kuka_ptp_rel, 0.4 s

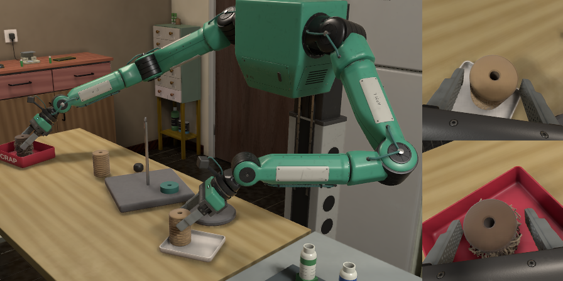R joints 48 49 -54 44 -101 23 -10, 784 -641 61, 76 -8 -65, -11 -99 0, 82. L joints 16 46 -35 104 -134 40 0, 616 244 73, 63 -43 -65, -56 -83 1, 73. Torso joints 732. Base. Camera 1205 1216 659, -54 -78 -32, -82 57 0

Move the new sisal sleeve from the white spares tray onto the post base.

R: PTP_REL {A1 -0.02, A2 0.04, A3 -0.01, A4 0.07, A5 -0.03, A6 -0.01, A7 0.07}
L: PTP_REL {A1 0.91, A2 -1.50, A3 -0.76, A4 -2.14, A5 0.10, A6 -0.65, A7 -1.08}
L: GRIP(66.3)
